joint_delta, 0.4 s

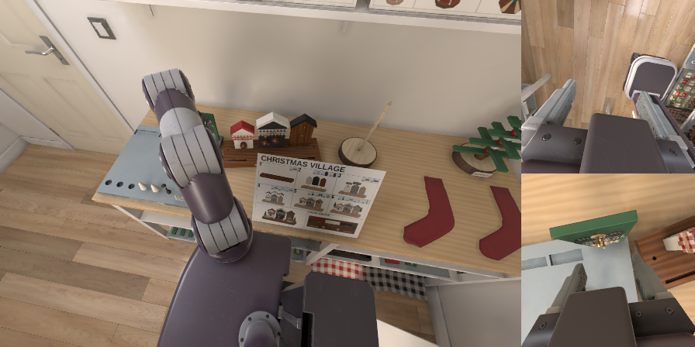R joints 55 36 35 72 -43 21 73, 315 -651 146, 0 -43 -90, -100 1 0, 71. L joints 48 18 25 104 0 33 -48, 301 453 209, 0 0 -100, 0 -100 0, 94. Torso joints 753. Base. Head -80 59. Camera -46 -68 833, 9 -51 -86, -98 -17 0

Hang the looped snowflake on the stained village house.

R504556530436453480546500 B500500500
